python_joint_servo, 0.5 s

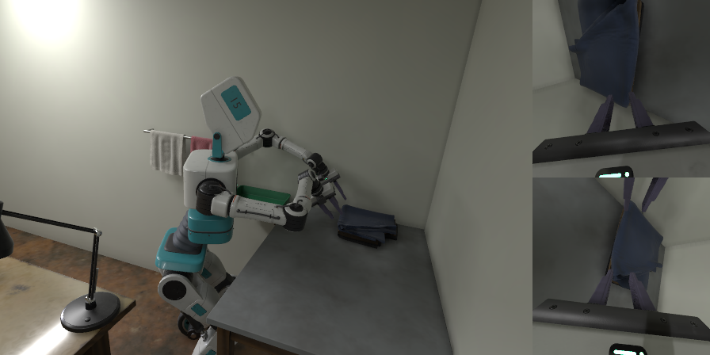R joints 84 15 -78 92 -133 78 -4, 617 24 117, 66 18 -73, 75 -25 61, 38. L joints 114 32 -122 82 -97 49 -43, 692 200 117, 61 -3 -79, -78 15 -61, 37. Torso joints 239. Base. Camera 143 -1327 751, 9 94 -32, 100 -8 6
right.servo_j([1.458, 0.264, -1.358, 1.598, -2.320, 1.368, -0.066])
right.gripper.move(0.038)
left.servo_j([1.998, 0.552, -2.127, 1.432, -1.685, 0.852, -0.751])
left.gripper.move(0.037)
torso.move(0.239)
base.move(0.000, 0.000, 0.000)

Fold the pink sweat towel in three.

right.servo_j([1.485, 0.279, -1.299, 1.568, -2.189, 1.404, -0.122])
right.gripper.move(0.041)
left.servo_j([2.010, 0.496, -2.085, 1.344, -1.544, 0.974, -0.869])
left.gripper.move(0.040)
